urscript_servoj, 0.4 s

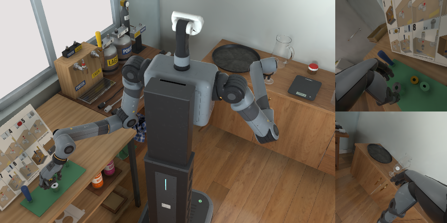R joints -1 37 -1 127 28 -83 22, 512 -324 212, 0 0 -100, 100 0 0, 96, tips 17 -13 122, 29 106 123, 6 107 125, -18 107 121. L joints -2 7 142 100 -7 -69 3, -349 493 74, 0 -1 -100, 84 -54 1, 44, tips 17 -16 124, 26 -77 125, 6 -77 125, -13 -40 67. Torso joints 724. Base. Camera -1064 -322 1395, 69 24 -68, 32 -95 -1
servoj([-0.0124, 0.6439, -0.0214, 2.2134, 0.4862, -1.4519, 0.3819]) # right
rq_move(0) # right
set_thumb([0.017, -0.013, 0.122]) # right
set_index([0.029, 0.106, 0.123]) # right
set_middle([0.006, 0.107, 0.125]) # right
set_ring([-0.018, 0.107, 0.121]) # right
servoj([-0.0363, 0.1163, 2.4865, 1.7476, -0.1181, -1.2089, 0.0605]) # left
rq_move(138) # left
set_thumb([0.017, -0.016, 0.124]) # left
set_index([0.026, -0.077, 0.125]) # left
set_middle([0.006, -0.077, 0.125]) # left
set_ring([-0.013, -0.040, 0.067]) # left
set_torso([0.724])
set_base([0.000, 0.000, 0.0000])

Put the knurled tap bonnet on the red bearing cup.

servoj([-0.0257, 0.0980, 2.4877, 1.6729, -0.1153, -1.1157, 0.0746]) # left
set_thumb([0.017, -0.017, 0.124]) # left
set_base([0.000, 0.000, 0.0003])
